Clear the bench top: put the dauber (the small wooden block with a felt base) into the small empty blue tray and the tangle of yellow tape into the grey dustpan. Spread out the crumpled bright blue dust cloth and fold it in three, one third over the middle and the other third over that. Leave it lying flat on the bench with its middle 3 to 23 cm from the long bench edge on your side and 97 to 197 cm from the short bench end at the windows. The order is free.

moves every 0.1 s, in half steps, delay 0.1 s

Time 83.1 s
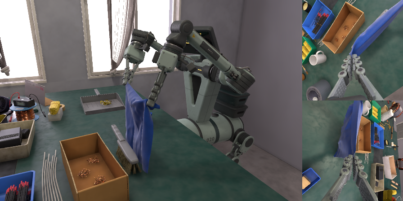C519 R470557475480576438416454472003e488519597 L497558416464592485516523596002e582550455

R540522519503496491500 L537520516503500495500
R540522519503496491500 L538520515503500495500
R537524517503498491500 L537522516503500495500
R535526516503498491500 L534524514503502495500
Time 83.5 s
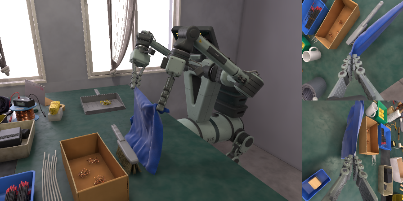C519 R478562479487578439414461469003e486518601 L505563420467593485517521596002e590553454

R532530515504498492500 L533528512504502494500
R530532514504496492500e496502506 L531532513504500494500
R530532514506496492500 L531534513503500495500
R530530514506498492500 L530532514503500495500
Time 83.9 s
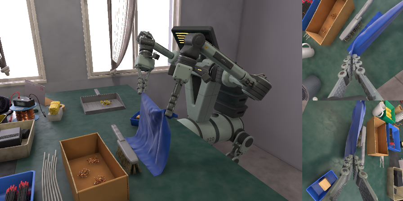C519 R486569482493580440412467466003e484519604 L512570423470595487518518597002e598556453

R531532513504498492500 L530532515504500494500
R532532515504498492500 L530532515504500492500
R530532515504498492500 L530532514
R530534514504498492500 L530534514503500495500
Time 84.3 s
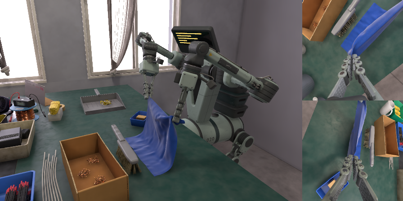C519 R493576486498582443411473464003e483520605 L519577426474596489518516597002e605559454

R529536512506498492500e497506499 L530536514503500495500
R527534512506498494500 L528534514503500495500
R529532512504496494500 L528534516503500495500
R530534514504498494500 L528534514503500495500
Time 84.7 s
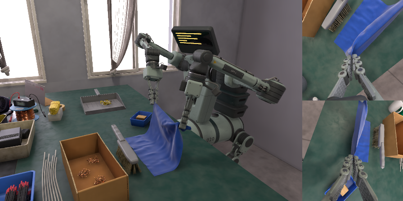C519 R499583488503584446410479462003e482522605 L525584429478597490519514597002e613561455

R530536514506498494500 L529534512504502494500
R531536513506498494500 L531536513504502494500
R529536512504498494500 L531536513503500495500
R527532512504498494500e499504496 L530534514503500495500
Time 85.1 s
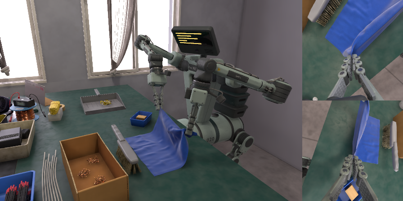C519 R506591491508586449410484460003e481524604 L532593432481598493520511597002e620561456

R528532514504498494500 L530534514503500495500
R530532515504498494500 L531532513503500495500
R532534515507498496500 L531530513503500495500
R532532515507498496500 L532530515503500495500
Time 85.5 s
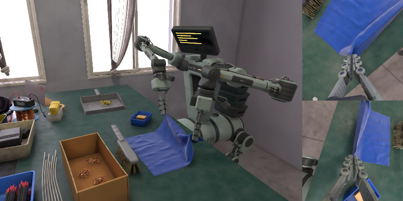C519 R513600495512588453410490458003e481526602 L539601436485599494520509598002e629560459

R534530514505498496500 L534532514503500495500
R532530515505498496500 L532532515503500495500
R532530515507500496500e507500489 L531530513503500495500
R532532515507500496500e508500487 L532530515503500495500
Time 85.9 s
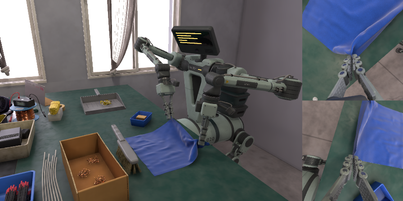C519 R519606498515589457410494457003e481528601 L546607439488599496520507598002e634560462

R531530513505498496500e505504488 L534530514503500495500
R532528515505498496500 L532528515503500495500e525500511
R532526515505498496500 L530524514503500495500
R524520509506498498500 L522516510
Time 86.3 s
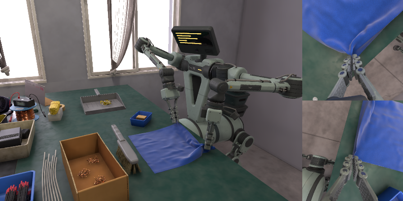C519 R527612501518590461410498456003e482528598 L553613442492600497520504598002e639559465

R515512508504500499500 L516512510501502497500
R508506504
hold
hold
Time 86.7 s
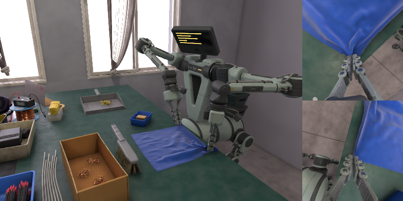C519 R529615502519591462410500455003e483529596 L556615443493600498521503598002e642559466

L500500500
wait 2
L500502500
hold
L500502500
L500502500500500500506
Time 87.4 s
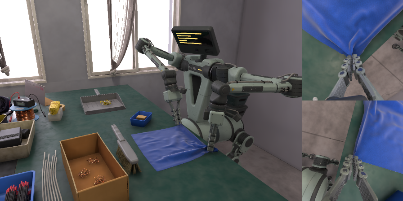C519 R529614502519591462410500455003e483529596 L556616443493600498521503598002e642559466

L502500499
L505498496500500500510
L505500496
L505502496500500500513
